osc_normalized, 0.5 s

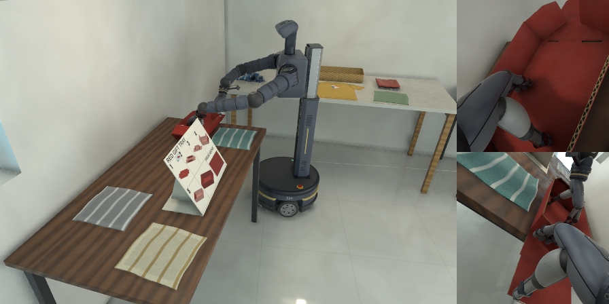R 501 93 820, 3 8 -100, 29 95 9, 96, tips 16 -12 123, 21 106 124, 4 106 125, -13 107 121, -28 104 102. L 646 318 795, 2 -2 -100, -62 79 -3, 96, tips 15 10 123, 21 -105 125, 4 -106 125, -13 -107 121, -28 -104 102. Base. Camera 375 2167 1703, 4 -87 -50, -100 -3 -1

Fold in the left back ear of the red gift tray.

[0.215, 0.160, 0.003, 0.000, 0.000, 0.000, -0.99, 0.000, 0.000, 0.000, 0.000, 0.000, 0.000, 0.000, 0.000, 0.000, 0.000, 0.000, 0.000, 0.000, 0.000, 0.000, 0.000, 0.000, 0.000, 0.000, 0.000, 0.000, -1.00, 0.001, 0.006, -0.005, 0.000, 0.000, 0.000, 0.000, 0.000, 0.000, 0.000, 0.000, 0.000, 0.000, 0.000, 0.000, 0.000, 0.000, 0.000]
